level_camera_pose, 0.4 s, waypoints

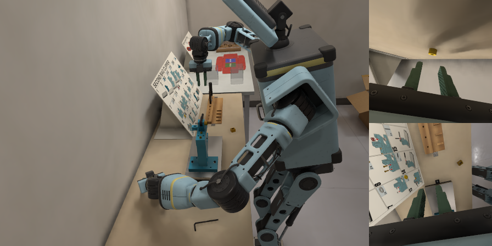R 32 559 1311, 0 100 1, 99 0 -15, 23. L -244 803 886, -32 50 80, -93 0 -37, 34. Base. Camera 851, -6 52 86, 99 11 0
R508640578500600501599500485023 L439701471468550580407500463034 B500500500

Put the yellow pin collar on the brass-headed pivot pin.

L438709476468550580407500463034
